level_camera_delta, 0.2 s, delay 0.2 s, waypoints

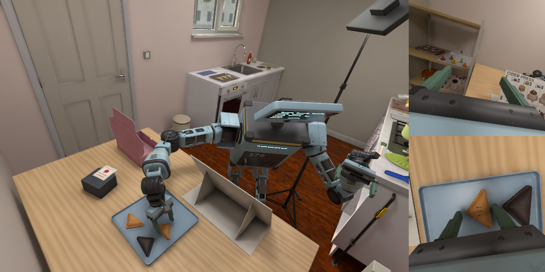R -92 814 529, 27 94 -20, -59 0 -81, 69. L 628 515 544, -61 7 -79, -79 -5 61, 110. Base. Camera 850, 5 54 84, 100 -10 0

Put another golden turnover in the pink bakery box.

R500517500500501500500 L500500500 B500500500
